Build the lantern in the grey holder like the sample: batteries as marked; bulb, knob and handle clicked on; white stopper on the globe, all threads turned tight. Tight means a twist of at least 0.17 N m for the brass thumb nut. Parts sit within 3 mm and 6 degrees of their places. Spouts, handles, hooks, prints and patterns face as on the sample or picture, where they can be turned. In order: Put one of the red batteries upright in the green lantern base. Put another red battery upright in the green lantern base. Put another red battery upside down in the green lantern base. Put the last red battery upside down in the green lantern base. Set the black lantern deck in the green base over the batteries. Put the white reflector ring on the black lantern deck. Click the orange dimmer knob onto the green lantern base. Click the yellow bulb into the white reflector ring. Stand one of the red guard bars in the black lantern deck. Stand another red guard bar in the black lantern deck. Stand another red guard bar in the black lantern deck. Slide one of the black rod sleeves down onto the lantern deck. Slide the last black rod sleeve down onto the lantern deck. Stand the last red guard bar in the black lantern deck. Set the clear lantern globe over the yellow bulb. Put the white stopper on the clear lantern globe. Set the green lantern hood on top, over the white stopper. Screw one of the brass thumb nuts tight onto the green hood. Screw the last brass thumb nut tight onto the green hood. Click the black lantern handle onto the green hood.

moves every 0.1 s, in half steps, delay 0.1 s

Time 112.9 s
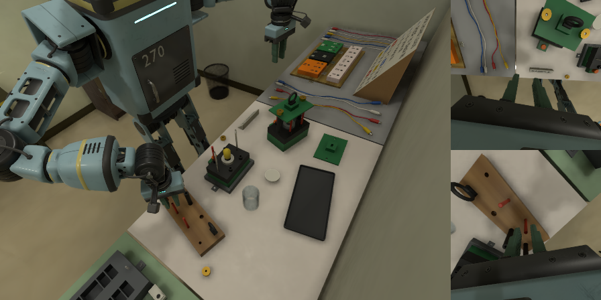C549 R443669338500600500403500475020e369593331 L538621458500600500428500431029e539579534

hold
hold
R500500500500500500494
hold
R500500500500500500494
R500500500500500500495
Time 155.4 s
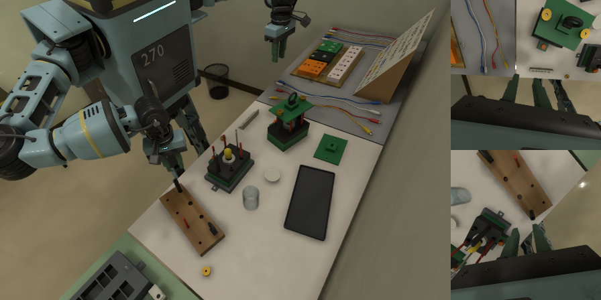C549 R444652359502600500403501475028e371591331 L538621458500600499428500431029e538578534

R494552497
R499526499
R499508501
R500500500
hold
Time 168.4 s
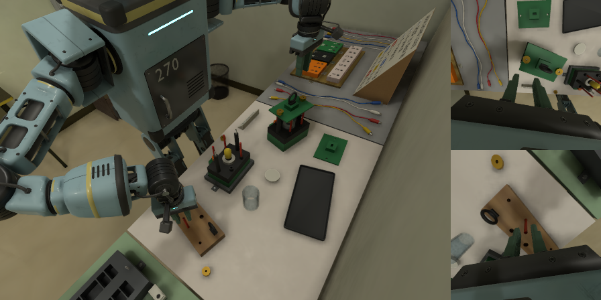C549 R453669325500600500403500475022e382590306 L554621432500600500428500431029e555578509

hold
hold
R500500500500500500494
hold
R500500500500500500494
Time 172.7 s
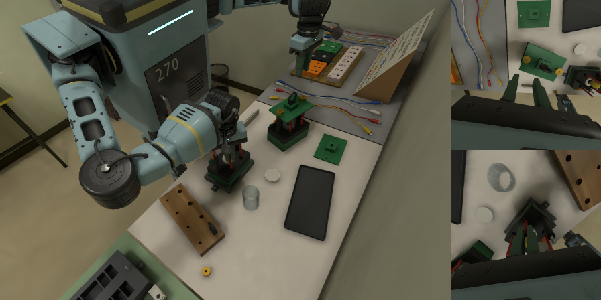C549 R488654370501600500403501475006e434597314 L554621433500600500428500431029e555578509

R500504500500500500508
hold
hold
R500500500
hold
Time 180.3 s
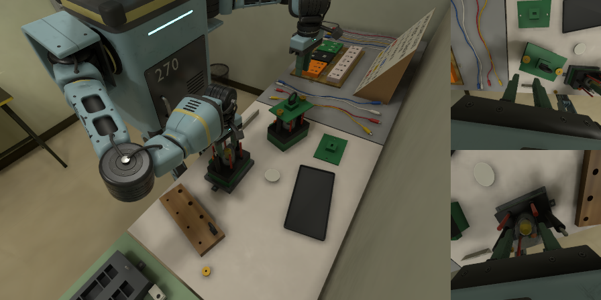C549 R486656381500600500429499430053e441597318 L554621433500600500428500431029e555578509

hold
hold
hold
hold
R500478500
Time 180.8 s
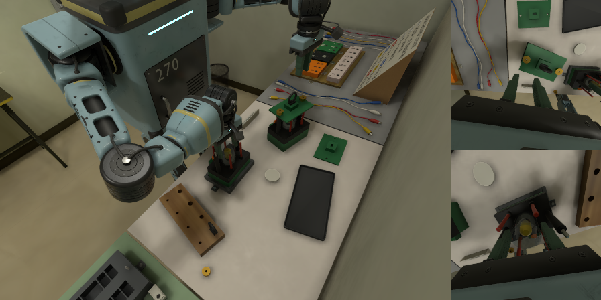C549 R486657381500600500429499430061e441598318 L554620433500600499428500431029e555578509

R503456500e507472496
R518446496e514464497
R540450491500500500503e521466504
R568464483
R593480477
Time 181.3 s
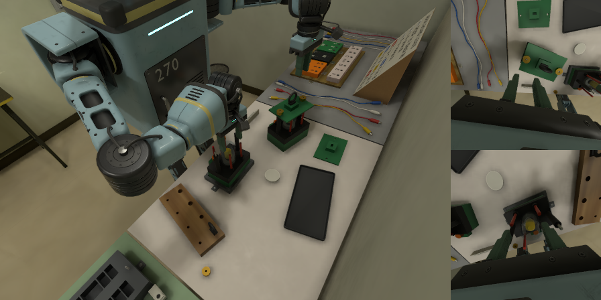C549 R494645379500600499428499430064e446590319 L554620433500600500428500431029e555578509

R605498474
R605512474499500499504
R595534476
R582556480
R555582484
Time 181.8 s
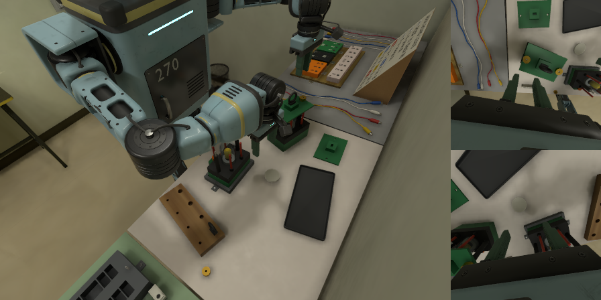C549 R520651373499600500428499430068e457592329 L554621433500600500428500431029e555578509

R531600491e511542528
R510610496e503546523
R500604500
R499584501
R499560501
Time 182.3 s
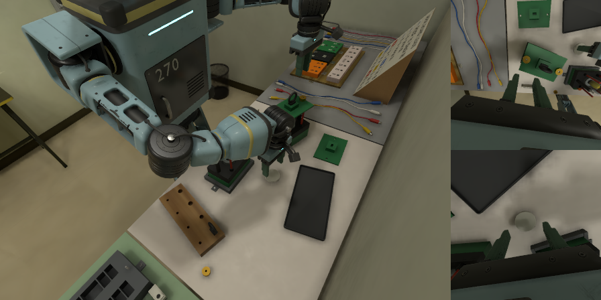C549 R524676372500600499428499430068e458604336 L554621433500600500428500431029e555578509

R500532500
R499512499
hold
hold
hold
hold
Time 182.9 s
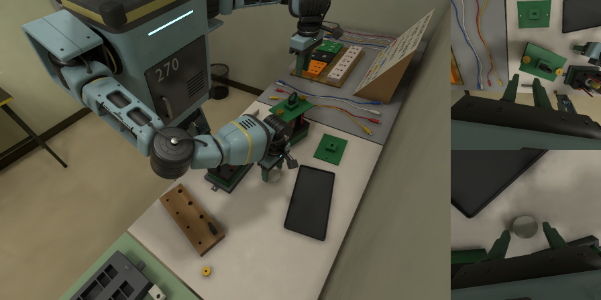C549 R524680371500600499428500430068e458606337 L554621433500600500428500431029e555578509

R501508501
R501518501
R500522503
R501518501
hold
R500504500
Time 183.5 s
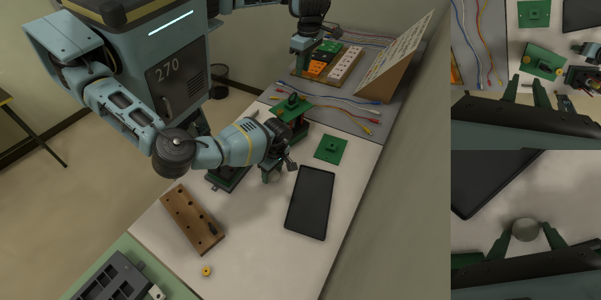C549 R525685372500600499428500430068e458608338 L554621433500600500428500431029e555578509

R499500499500500500460
R499500499500500500460
R501500499500500500460
R500500500500500500490
R500500500500500500490
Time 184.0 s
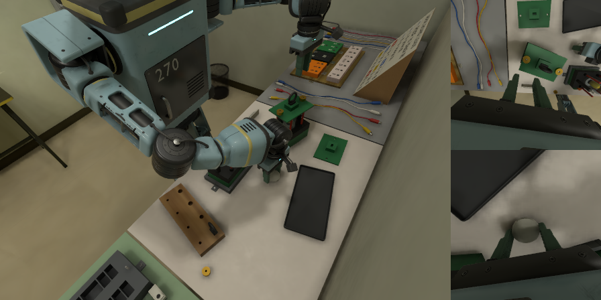C549 R525685372500600499428500430052e458608338 L554621433500600500428500431029e555578509

R500500500500500500490
hold
hold
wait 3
R500478500
R500452500
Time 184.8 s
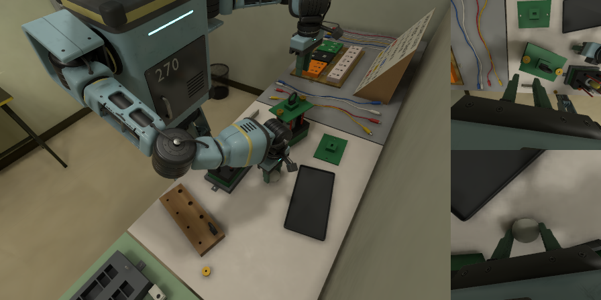C549 R524683372500600499429500430052e458608338 L554621433500600500428500431029e555578509

R501426499e503458477
R500410500e504450476
R496400501e500448475
R487402504e496454473
R467408507e484458468
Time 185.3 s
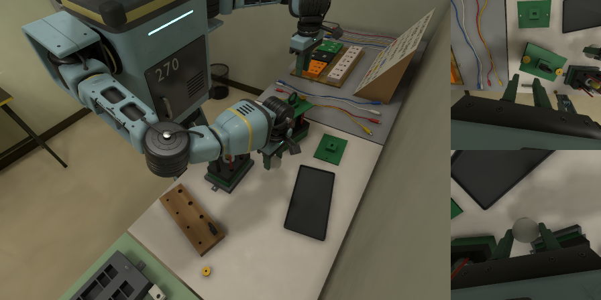C549 R523659372501600499429500430052e458595331 L554621433500600500428500431029e555578509

R446420512e476464462
R429434517e469472461
R417452522e465482462
R410464523e462488465
R407472523e462492470
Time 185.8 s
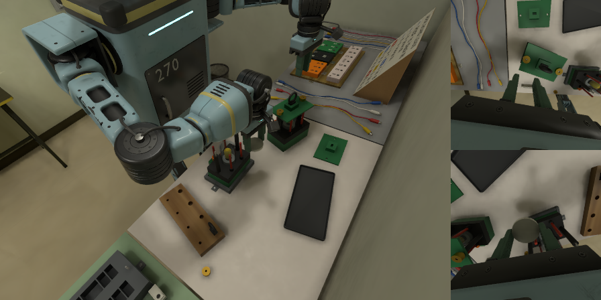C549 R504643377501600499429500430052e450589321 L554620433500600499428500431029e555578509

R407488523e463500475
R417502522e469506480
R443520514
R473530507
R492522503
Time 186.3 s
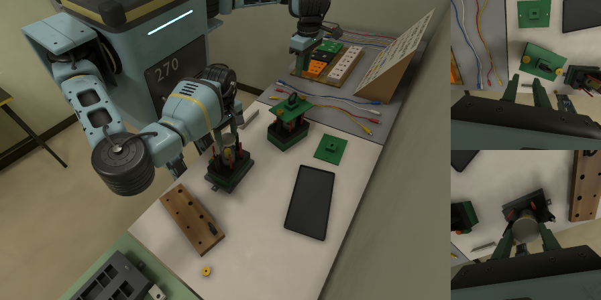C549 R486645381500600499429499430052e443591317 L554621433500600500428500431029e555578509

R499508501
hold
hold
R500510500
R501520499
R500522500
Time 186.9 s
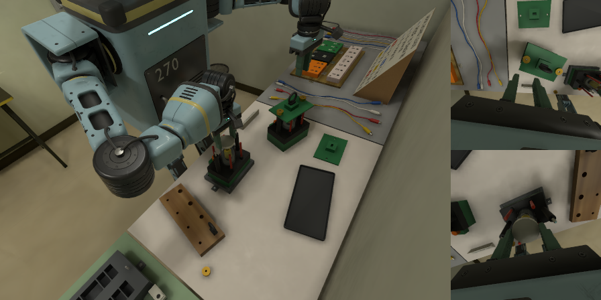C549 R486648381500600499429499430052e442593317 L554621433500600500428500431029e555578509

R500516500
R500516500
R500520500
R500522500
R500524500
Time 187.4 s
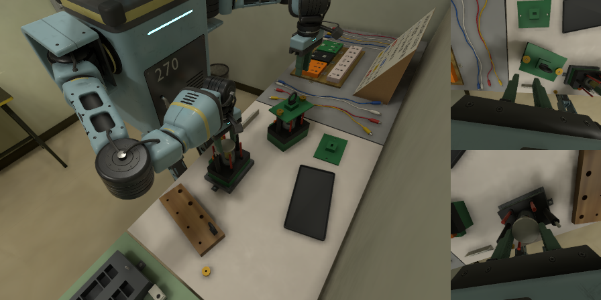C549 R486651381500600499429499430052e442594318 L554621433500600500428500431029e555578509

R500526500
hold
hold
hold
R500514500
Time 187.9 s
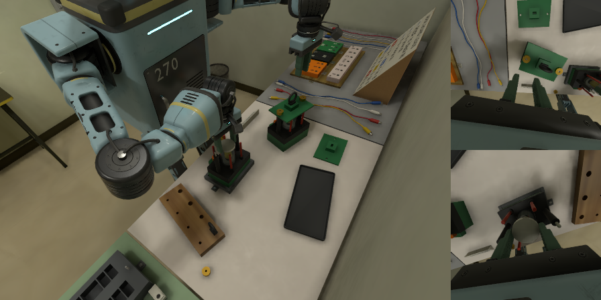C549 R486651381500600499429499430052e442594318 L554621433500600500428500431029e555578509

R500504500500500500510
R500500500500500500509
hold
hold
hold
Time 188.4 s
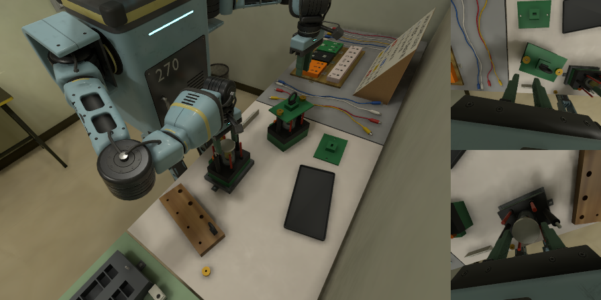C549 R486651381500600499429499430061e442594317 L554620433500600499428500431029e555578509

hold
hold
R499476499 L516512484500496500504
R496452490 L532524467500492500510
R489436463 L551536449500488500500
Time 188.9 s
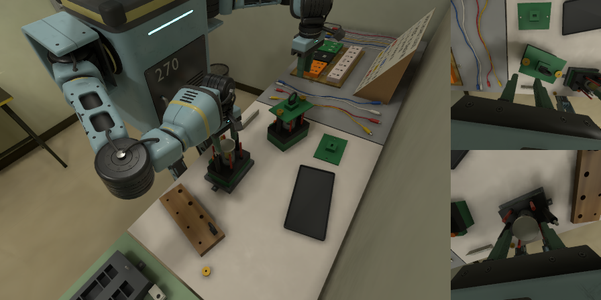C549 R485646380501600499429500430061e442592317 L557623429500600500430500429039e556579506

R477434435501500501500 L561546436500486500505
R469444415e421456452 L565554432500484500500
R463460404e407462455 L563558433501484499506
R461470400 L562564438501484499500
R460476398 L559570440499486499504
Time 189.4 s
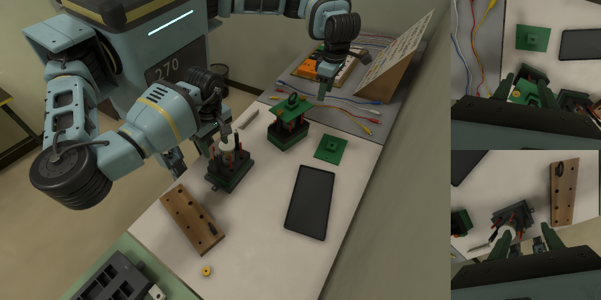C549 R477632358500600500429500430061e420581305 L574637412500600501441500419050e557586487

R461480397 L554578446499488499500
R461480397 L547586453499490499500
R460480395 L532596467499492499500e487534448
R460482395 L518604482
R460482398 L508606491500498497500
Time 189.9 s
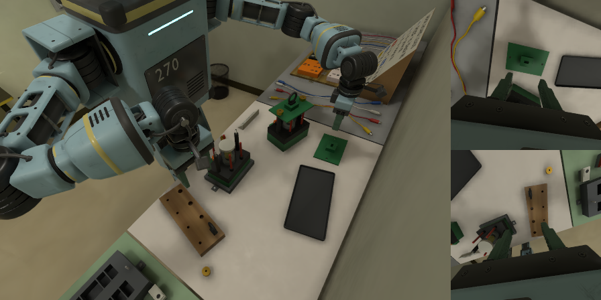C549 R467626330500600500429500430061e395577302 L585661402500600500448500415054e554595472

R460480398 L503604497
R461480397 L501584499
R463482401 L500560500
R469486421e465486507 L500530500
R477490444 L501510501
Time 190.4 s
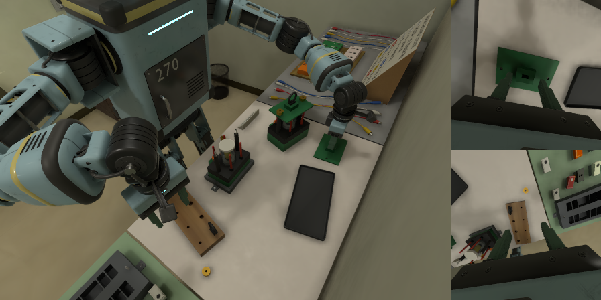C549 R457622305500600501429501430061e380575304 L585680402501600501448501415054e550604467

R489494472 L500500500
R497500492
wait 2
R500500500
hold
L500508500
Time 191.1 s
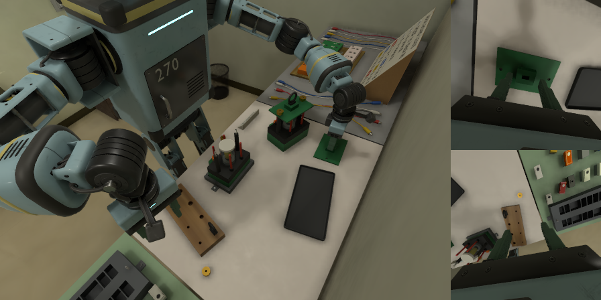C549 R456621301500600500429500430061e378574305 L585680402501600500448501415054e550604467

L503520500500498503500
L500528500
L500530500
L500522500
L500510500
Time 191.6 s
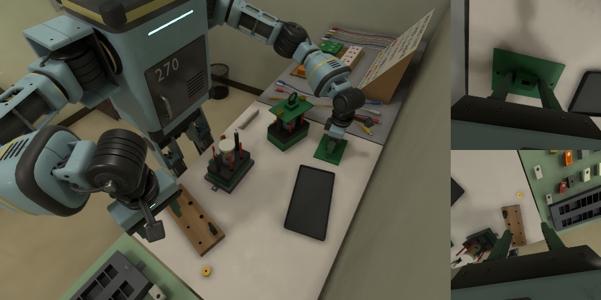C549 R456621301500600500429500430061e378574305 L585686402499600500449500414054e548607464

L500502500
L501502501500500500493
hold
hold
hold
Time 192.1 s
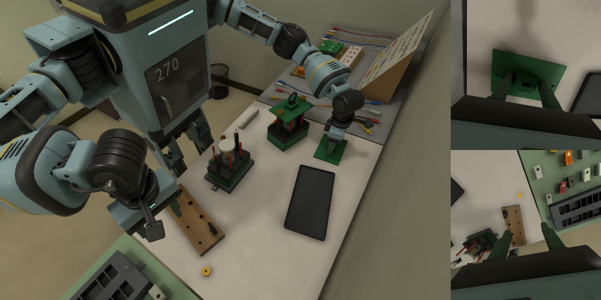C549 R456621301500600500429500430061e378574305 L585687402500600500449500414051e547607464

L500500500500500500493
L500500500500500500493
L500500500500500500493
L500500500500500500493
hold
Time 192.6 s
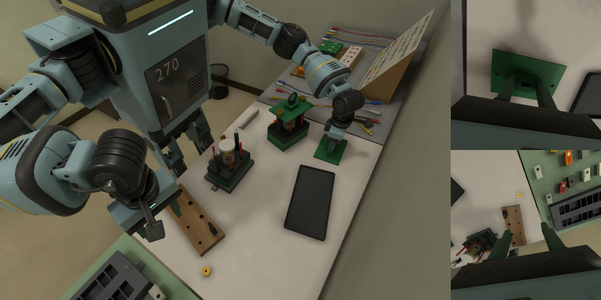C549 R456621301500600500429500430061e378574305 L585687402500600500449500414041e547607464

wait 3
L490476496
L476454487e517476517
L453442470500502500500
L426446458500502500500
L412448449500504500500
